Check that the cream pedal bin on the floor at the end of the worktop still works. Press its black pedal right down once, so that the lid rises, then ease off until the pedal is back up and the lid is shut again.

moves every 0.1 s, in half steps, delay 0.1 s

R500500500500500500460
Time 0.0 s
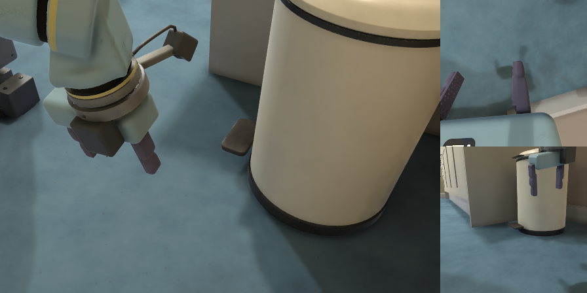C544 R483580323525597508587481454072e441459345

R502506513501500498460
R504516535499500497460
R507528558496500494460
R511536576496500492460
R513540583496502492468
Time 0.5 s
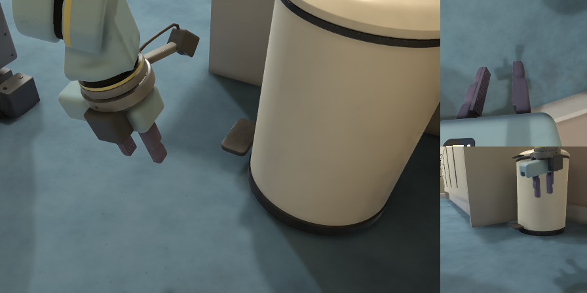C544 R484585334529596506586477454018e440462342

R516542586496500492500
R519540585497500490500
R523540585495500490500
R525540579495502490500
R526542581497502490500
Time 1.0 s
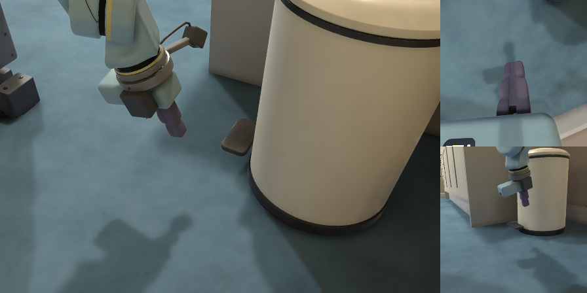C544 R489596356536593503584469455000e436475335

R531542581496500492500
R533540580494500492500
R534542578495500490500
R537542577497500490500
R539542575497500490500
